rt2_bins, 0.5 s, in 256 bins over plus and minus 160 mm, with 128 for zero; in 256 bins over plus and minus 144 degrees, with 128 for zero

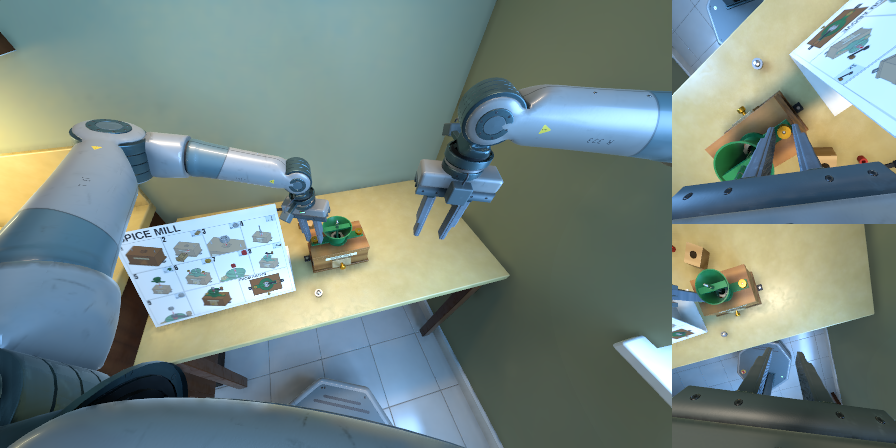R 488 -140 321, 0 0 -100, 0 -100 0, 44. L 575 164 117, 4 -9 -100, 8 99 -9, 31. Base. Camera 134 14 711, 65 11 -75, 17 -99 0

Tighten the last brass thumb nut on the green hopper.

0 128 128 128 128 128 128 167 128 128 128 129 133 181 193 128 128 128
